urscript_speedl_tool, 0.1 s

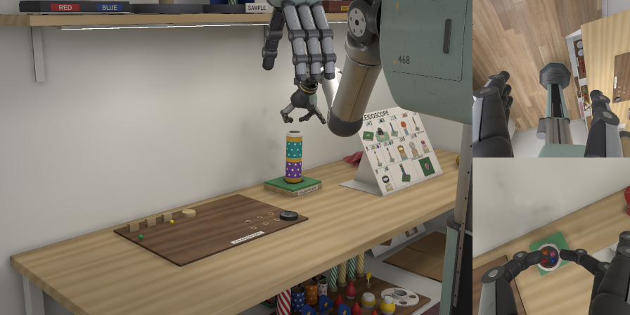R 210 387 2000, -20 84 50, 93 -1 38, 24, tips 0 -22 128, 23 102 130, 0 20 131, -23 102 130. L 82 82 875, 0 100 0, -39 0 92, 126, tips 0 76 145, 23 -74 147, 0 -74 147, -23 -74 147. Base. Camera 634, 0 25 97, 100 0 0

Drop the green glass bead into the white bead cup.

speedl(in_tool([-0.027, -0.166, -0.098, 0.00, 0.00, 0.00]), a=5) # right
rq_move(205) # right
set_thumb([0.000, 0.000, 0.000]) # right
set_index([0.000, 0.000, 0.000]) # right
set_middle([0.000, 0.000, 0.000]) # right
set_ring([0.000, 0.010, -0.008]) # right
speedl(in_tool([0.000, 0.000, 0.000, 0.00, 0.00, 0.00]), a=5) # left
rq_move(0) # left
set_thumb([0.000, 0.000, 0.000]) # left
set_index([0.000, 0.000, 0.000]) # left
set_middle([0.000, 0.000, 0.000]) # left
set_ring([0.000, 0.000, 0.000]) # left
set_base([0.000, 0.000, 0.00])
